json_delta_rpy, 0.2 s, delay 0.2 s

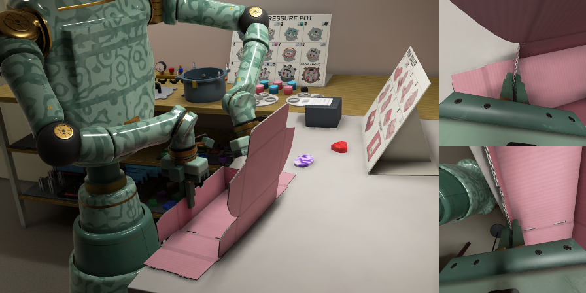R 377 -77 833, 0 0 -100, 100 5 0, 3. L 471 129 828, 40 -17 -90, -36 -93 2, 5. Base. Camera 1154 -1007 1480, -54 75 -38, 83 55 -8

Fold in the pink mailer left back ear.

{"right": {"grip": 0.00}, "left": {"position": {"x": -3.1, "y": -6.0, "z": -5.3}, "rotation": {"roll": -0.4, "pitch": -0.9, "yaw": 6.5}}, "base": {"forward": 0.1, "left": -0.1, "turn_left": -0.1}}
